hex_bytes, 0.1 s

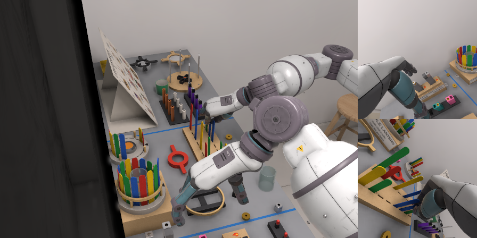R 111 882 1143, -23 86 46, -97 -18 -14, 0, tips 21 47 153, 25 67 156, 9 54 92. L 65 645 543, 0 100 0, 96 0 27, 119, tips 22 14 152, 30 -130 154, 6 -130 154. Base. Camera 975, 0 61 79, 100 1 0

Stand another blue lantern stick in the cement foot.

7CD8137A87F38047E7FFF80D8347E780D7C17E78008087CC800800800800800800000800800800800800800800800800800800800
